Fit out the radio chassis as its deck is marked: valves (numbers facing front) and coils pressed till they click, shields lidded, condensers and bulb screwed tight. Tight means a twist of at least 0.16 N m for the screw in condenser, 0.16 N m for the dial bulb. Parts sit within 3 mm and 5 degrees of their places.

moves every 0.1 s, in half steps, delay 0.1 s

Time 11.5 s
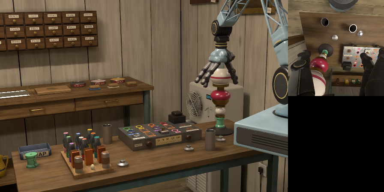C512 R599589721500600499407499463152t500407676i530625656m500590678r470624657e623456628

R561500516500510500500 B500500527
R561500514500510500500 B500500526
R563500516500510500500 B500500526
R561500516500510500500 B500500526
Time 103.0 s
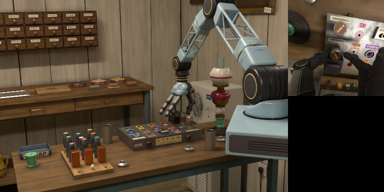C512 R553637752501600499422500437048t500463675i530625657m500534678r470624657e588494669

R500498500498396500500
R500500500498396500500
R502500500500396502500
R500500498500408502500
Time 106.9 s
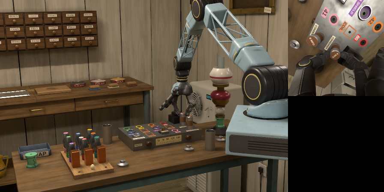C512 R552636752500600499431501572030t500469676i530625657m500522681r470626655e569495664

R502504496500608498500t500510499
R502504496500608498500t500512497
R502506496500606498500t500512496
R502506496500594500500
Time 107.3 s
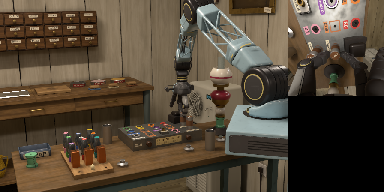C512 R553636753501600499498501600029t500470677i530625657m500523681r470626655e560497661

R502504496500578500500
R500504496500552498500
R500504496500524498500
hold
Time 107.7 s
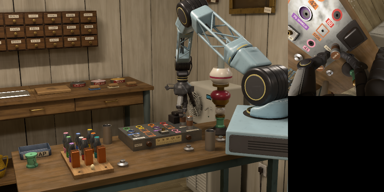C512 R553637752501600499544500590029t500471676i530625657m500524681r470626655e555499659

hold
R500502498t500500499i500501499m500487497
R500500498t500500499m500496499e494504500
R500500498t500501500i500501500m500501500
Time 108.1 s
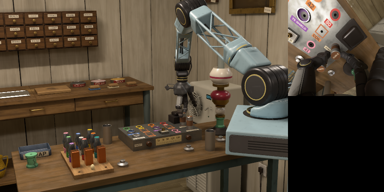C512 R553637752501600500544500590030t500470676i530625657m500524681r470626655e554499659

Rt500501500
Rt500500501m500501500
R500500500498498500500t500499500i500501499
R500500500498480500500t500496500m500502499
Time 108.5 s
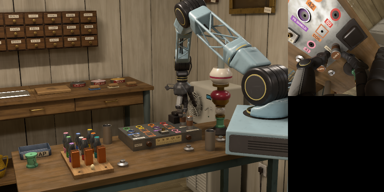C512 R553637752501600499544500590033t500470677i530624658m500527681r470626655e554499659

R500498500500456500500t500494500m500506498r500499501
R500498500500428502500t500491499m500510496
R500498500500410502500t500492499m500508497
R500500500498400500500t500495499m500504499r500499501
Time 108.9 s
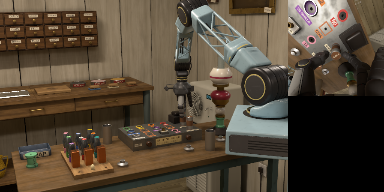C512 R552636752501600499509501600046t500464676i530623658m500533679r470626656e560497661

R500500500498396500500t500499500
R498500500498394500500t500501500m500499500
R500500500500396502500t500502500m500499500
R500500500500396502500t500503500i500502498
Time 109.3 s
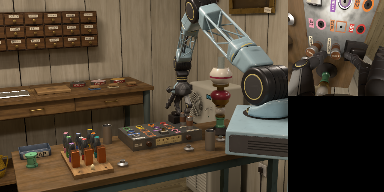C512 R553637752501600499440502580051t500461676i530623659m500535678r470625657e569495664

R500498498498396500500
R500500500498394500500
R498500500498394500500
R502500498498396500500i500503497
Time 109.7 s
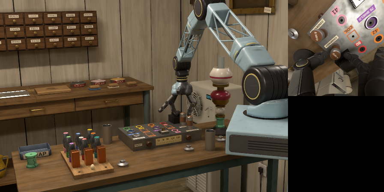C512 R552637752501600499402501518048t500463676i530623659m500534678r470625657e579494667

R500500498500396502500
R500500498500396502500
R502500500498396500500
R502500500498396500500e539506511
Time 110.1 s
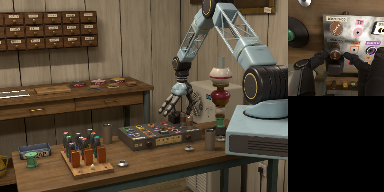C512 R553637752501600499416500446048t500464676i530622659m500534678r470625657e588494670

R500500500498394500500
R502500498500394500500
R500500498500396502500
R500500500498400502500
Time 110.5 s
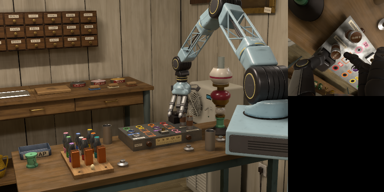C512 R553637752501600499475500403048t500464676i530622659m500534678r470625657e597496672

R502500502498416500500
R502500500500436500500
R500500498500464500500
hold
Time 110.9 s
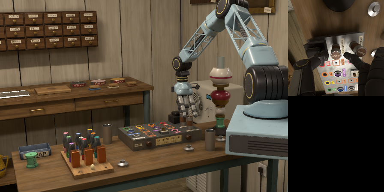C512 R553637752501600499529499404048t500464676i530622659m500534678r470625657e603498674

hold
hold
hold
hold
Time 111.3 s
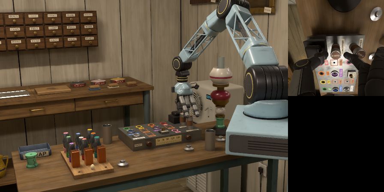C512 R553637752501600499531499405048t500464676i530622659m500534678r470625657e603498674

hold
R500500502t500503500i500502498m500497500
Rt500505500m500495500
Rt500505500m500495500
R502500500t500505500i500503497m500495500
Rt500505500m500495500
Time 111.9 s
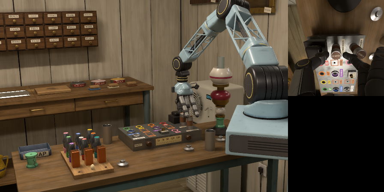C512 R553637752501600499531499405039t500468676i530621660m500530678r470625657e603498674

Rt500505500m500495500
Rt500505500m500495500
Rt500501500m500499500
Rt500516494i500502498m500475490r500496503
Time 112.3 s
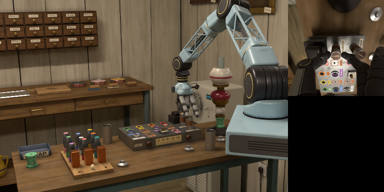C512 R553637752501600499531499405032t500472676i530621660m500527679r470625657e603498674

Rt500532485i500498501m500453474r500493506
Rt500543476i500495504m500440458r500493506
Rt500541477i500493505m500441459r500492506
Rt500541477i500495504m500441459r500492506
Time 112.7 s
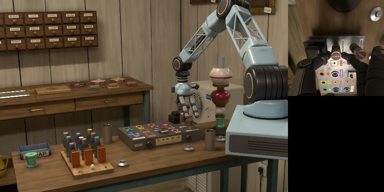C512 R553637752501600499531498405027t500474675i530613667m500525677r470617663e603498674

Rt500541478i500497502r500492506
Rr500492505
R500494498i500499500r500492505
Ri500501499r500492505
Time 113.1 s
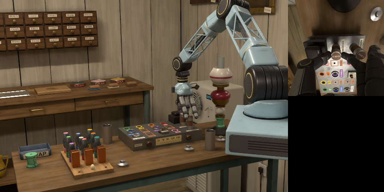C512 R553637752501600498531498405027t500474675i530606672m500525677r470607670e603498674

Rr500492505
Rr500492504
hold
hold
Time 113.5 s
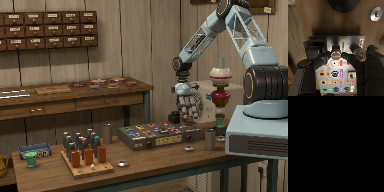C512 R553637752501600498531498405027t500474675i530603673m500525677r470598675e603498674

Ri500510493r500517489
Rr500524484
Ri500510493r500523484
Ri500510493r500514489
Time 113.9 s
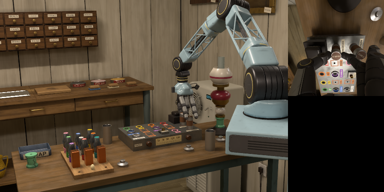C512 R553637752501600498531498405027t500474675i530608670m500525677r470618662e603498674

Ri500510493r500508493
Ri500510492
Ri500511491
hold
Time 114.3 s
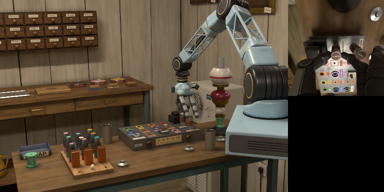C512 R553637752501600498531498405027t500474675i530617664m500525677r470625655e603498674

hold
R498494500502522500500
R498494498502548500500
R498494498502576500500
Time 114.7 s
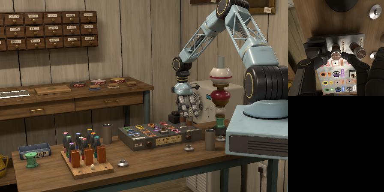C512 R553637752501600499516498401027t500475675i530624658m500525677r470626655e601497674

R498494500500594502500
R498494500502604500500
R498494500502606500500
R496494500502606500500
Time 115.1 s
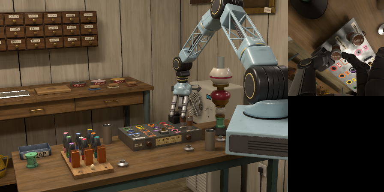C512 R553637752501600498449499414027t500475675i530624658m500525677r470626655e593495671

R496496500502606500500
R496496502502606498500
R496496502502606498500
R498496502502606500500
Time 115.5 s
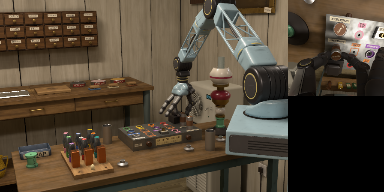C512 R553637752500600498404500472027t500474675i530624658m500524677r470626655e584494669

R498496504502606500500
R498496504502606498500
R498496504502606498500
R498496504502604498500
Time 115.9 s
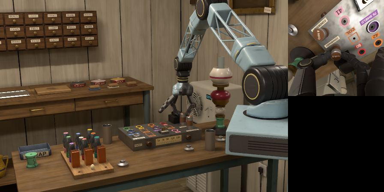C512 R553637752499600499411500545027t500474675i530624658m500524677r470626655e575494666

R498496504502604498500
R500496504502606498500
R500496504500606498500
R502496504500606498500
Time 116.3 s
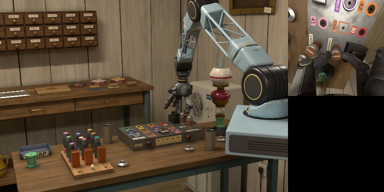C512 R553637752500600499464501593027t500474675i530624658m500524677r470626655e565495663

R502496502500598498500
R502496502502580498500
R502496502500556498500
R502496502500528498500
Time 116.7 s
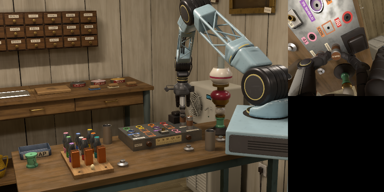C512 R553637752500600500519500598027t500474675i530624658m500524677r470626655e558497660

hold
R502498502500504500500
hold
Rt500534484i500502498m500450470
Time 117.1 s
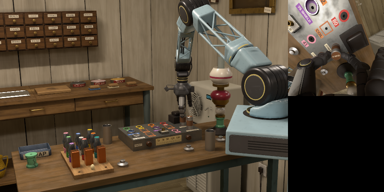C512 R553637752500600500522500598027t500474675i530624658m500524677r470626655e558497660

R500496500t500514495i500501499m500478492
Rt500499500i500499500m500499500
R500496498m500500501
Ri500501499m500500499
Rt500500499m500500499
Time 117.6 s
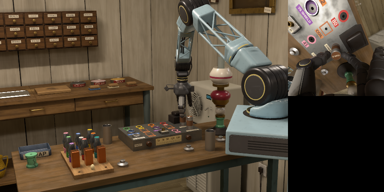C512 R553637752500600500523500597032t500472675i530619662m500527678r470626655e558497660

Rt500498500m500501499
Rt500493500m500505500
Rt500491500i500504497m500507500r500499501
Rt500494500
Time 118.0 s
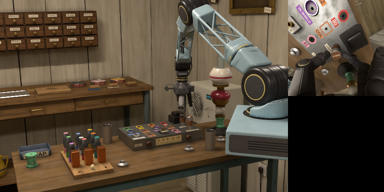C512 R553637752500600500524500597041t500467675i530622660m500531678r470626655e558497660

Rt500497500m500503500
R500500500t500499501r500500501
Ri500501499r500500501
hold
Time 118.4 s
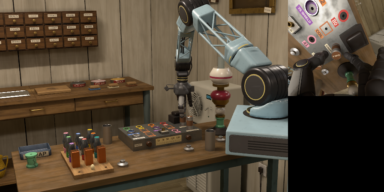C512 R553637752500600500524500597047t500464676i530624657m500534678r470626656e558497660

R500502500
hold
hold
hold
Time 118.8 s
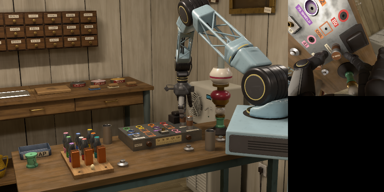C512 R553637752500600499524500597047t500464676i530625657m500534678r470625657e558497660

R500484498t500502500m500499500
R496470494500498500500t500501500
R483454479500488500500t500510498i500497503m500486497r500498502
R465450460500478500500t500501500i500501500m500499500r500499500e487456459
R444466438500466500500t500505499i500499500m500495499e481454449
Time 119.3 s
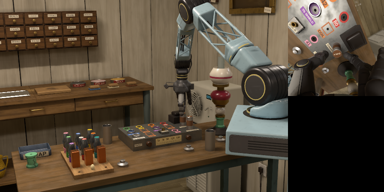C512 R551631749500600500519500598037t500468675i530624658m500528677r470624658e557491655

R431488422502458500500t500498501i500501499m500505502r500502498
R422504413500454498500i500502498r500503497
R422506411500452498500i500503497m500503501r500503497
R422506411500452500500i500504497r500505496
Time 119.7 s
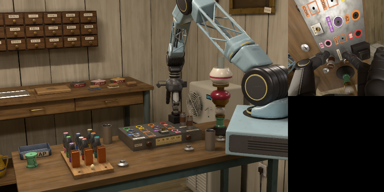C512 R537628734501600501490499599040t500467676i530622659m500531678r470621661e553483645

R422508411500452502500t500499500
R422506413500452500500i500502498r500505496
R422508411500454500500i500501499r500504497
R420508411500454500500r500502498
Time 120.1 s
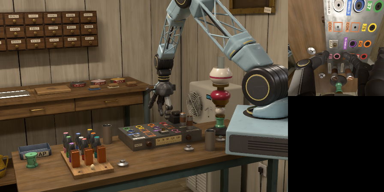C512 R521630716500600502457498590042t500467676i530625657m500531678r470624658e550478636

R424508411500454502500
R422506413500452502500
R422506411500452502500
R422508413500452500500
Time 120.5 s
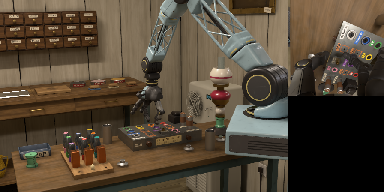C512 R505631697498600502429497571042t500466676i530625657m500531678r470623659e546475629

R422508413500452500500
R422506413500454502500
R422506411500454502500
R424506411500452502500
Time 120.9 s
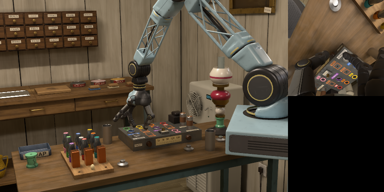C512 R490633680497600502410497544042t500466676i530625657m500531678r470623659e542474623

R422508411500452502500
R422508413500454502500
R422508413500454502500
R422506413500452502500
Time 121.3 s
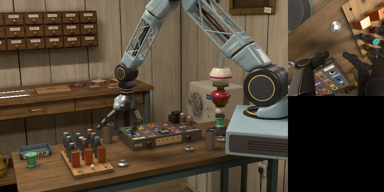C512 R474634661496600501401496511042t500466676i530625657m500531678r470623659e537476618

R422506413498452502500
R424510413498452502500
R424516413500454500500
R426528417500456502500
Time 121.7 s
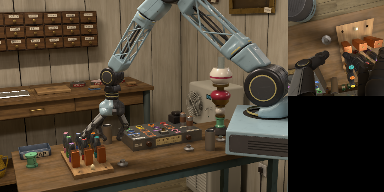C512 R459636644495600499403495477042t500466676i530625657m500531678r470623659e530479614

R431542420500458502500
R444552438498466502500
R457554453498474500500
R472542470500484502500
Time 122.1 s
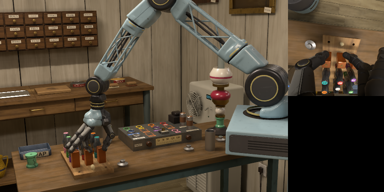C512 R446645629495600497412495452042t500466676i530625657m500531678r470623659e521488612

R483526481500490502500
hold
hold
R500500500
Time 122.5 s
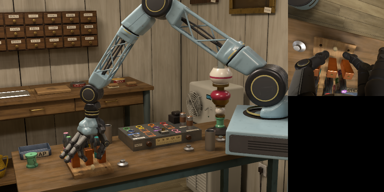C512 R443650625495600497416494446042t500466676i530625657m500531678r470623659e519491612

hold
hold
hold
hold
R502516500t500504500m500497500r500502498
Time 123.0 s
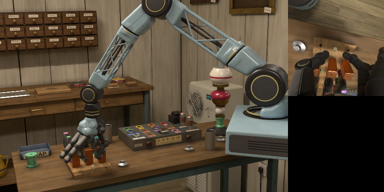C512 R443650625495600497416494446042t500466676i530625657m500531678r470623659e519491612

R502532498498498498500t500505500m500495500
R502540498t500505500
R498536500t500505500m500495500
R500528500t500505500m500495500
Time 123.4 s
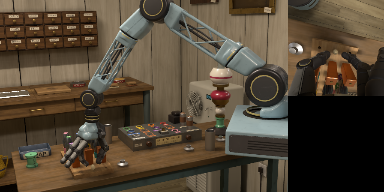C512 R443657625496600496416495446032t500471676i530625657m500527678r470622660e516496614

R500522500t500505500m500495500
Rt500505500m500495500
Rt500505500m500495500
Rt500505500m500495500
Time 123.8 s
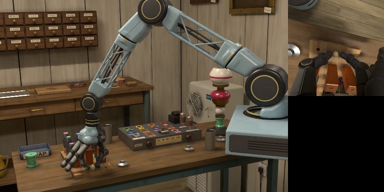C512 R443659625496600496416495446020t500477676i530625657m500521678r470622660e515497614

Rt500505500m500495500
Rt500505500m500495500
Rt500501500m500499500
Rt500516493i500496503m500476489r500501499
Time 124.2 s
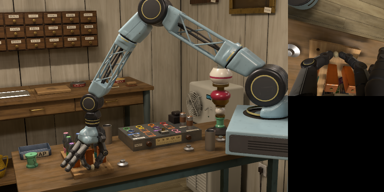C512 R443659625496600496416495446014t500480676i530625657m500518679r470622660e515497614

Rt500531483i500493506m500454471r500497502
Rt500541473i500493506m500443454r500494505
R500500500t500540474i500492506m500444455r500492506
Rt500539475i500492506m500443455r500494504
